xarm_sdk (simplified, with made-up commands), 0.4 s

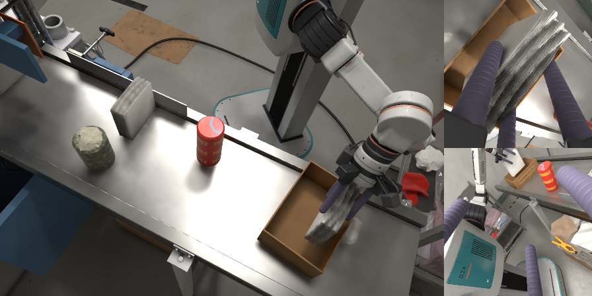R 450 -57 1309, -14 96 -24, 95 20 25, 116. L 272 714 1105, 41 29 -87, 90 2 43, 55. Camera 635 855 1803, -21 -44 -87, -95 32 7
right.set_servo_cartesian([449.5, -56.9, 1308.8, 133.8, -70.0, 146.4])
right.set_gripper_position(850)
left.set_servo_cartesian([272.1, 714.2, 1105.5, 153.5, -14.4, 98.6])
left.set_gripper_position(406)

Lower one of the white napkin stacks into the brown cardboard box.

right.set_servo_cartesian([450.0, -56.7, 1308.4, 133.6, -70.0, 146.6])
left.set_servo_cartesian([272.5, 714.3, 1050.6, 153.5, -14.3, 98.5])
left.set_gripper_position(361)
